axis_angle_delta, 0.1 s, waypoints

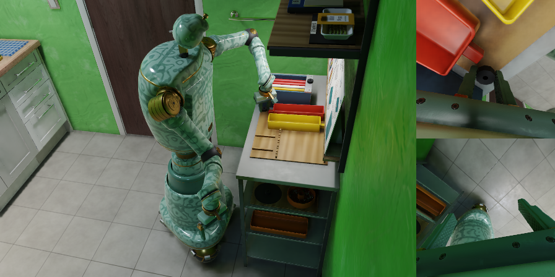R 322 -472 -3, 0 0 -100, -50 -86 0, 110. L 347 314 32, -8 15 -98, -84 -54 -1, 31. Base. Camera 712 -1288 1255, -31 69 -65, 94 33 -10

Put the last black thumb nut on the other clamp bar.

right position: 0.0 -0.1 0.0; rotation: -0.26 -0.01 0.97 0.5
left position: 0.7 -0.3 6.7; rotation: -0.42 0.90 -0.07 0.4; gripper: 2.1
base: 0.0 -0.1 0.0
